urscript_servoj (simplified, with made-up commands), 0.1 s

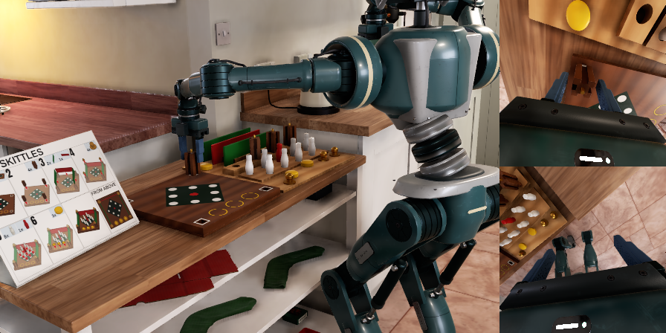R joints 119 41 -93 109 -64 99 -111, 389 -150 1049, 0 0 -100, 0 -100 0, 110. L joints 91 69 -104 79 -87 78 -54, 473 482 810, 0 0 -100, -90 -44 0, 54. Torso joints 308. Base. Camera -1104 1080 1295, 85 -43 -30, -46 -89 -4
right: servoj([2.0840, 0.7207, -1.6209, 1.8941, -1.1107, 1.7193, -1.9423])
right: rq_move(0)
left: servoj([1.5918, 1.2018, -1.8127, 1.3729, -1.5170, 1.3543, -0.9491])
left: rq_move(131)
set_torso([0.308])
set_base([0.000, 0.000, 0.0000])

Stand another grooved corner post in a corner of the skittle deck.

left: servoj([1.6485, 1.2163, -1.7816, 1.3910, -1.5177, 1.4402, -0.9445])
